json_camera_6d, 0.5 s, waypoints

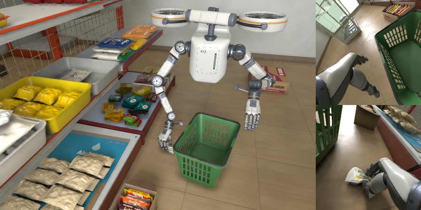R 69 298 1596, 18 91 38, -68 39 -62, 16, tips 16 28 124, 21 59 125, 4 60 125, -12 57 122, -28 56 109. L 508 100 1317, 2 85 53, 29 -51 81, 96, tips 15 12 123, 21 -106 124, 4 -106 125, -13 -107 122, -28 -104 102. Camera 1118, -2 -85 -53
{"right": {"position": [0.069, 0.298, 1.596], "rotation": [0.708, 0.146, -0.691, -0.683, 0.393, -0.616], "gripper": 0.016, "thumb": [0.016, 0.028, 0.124], "index": [0.021, 0.059, 0.125], "middle": [0.004, 0.060, 0.125], "ring": [-0.012, 0.057, 0.122], "little": [-0.028, 0.056, 0.109]}, "left": {"position": [0.508, 0.100, 1.317], "rotation": [-0.956, -0.142, 0.255, 0.292, -0.511, 0.808], "gripper": 0.096, "thumb": [0.015, 0.012, 0.123], "index": [0.021, -0.106, 0.124], "middle": [0.004, -0.106, 0.125], "ring": [-0.013, -0.107, 0.122], "little": [-0.028, -0.104, 0.102]}}

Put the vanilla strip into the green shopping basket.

{"right": {"position": [0.071, 0.280, 1.587], "rotation": [0.700, 0.148, -0.699, -0.688, 0.401, -0.604], "gripper": 0.015, "thumb": [0.015, 0.028, 0.124], "index": [0.021, 0.057, 0.124], "middle": [0.004, 0.060, 0.125], "ring": [-0.012, 0.054, 0.122], "little": [-0.027, 0.056, 0.109]}, "left": {"position": [0.508, 0.100, 1.317], "rotation": [-0.956, -0.142, 0.256, 0.292, -0.512, 0.808], "gripper": 0.096, "thumb": [0.015, 0.012, 0.123], "index": [0.021, -0.106, 0.124], "middle": [0.004, -0.106, 0.125], "ring": [-0.013, -0.107, 0.122], "little": [-0.028, -0.104, 0.102]}}
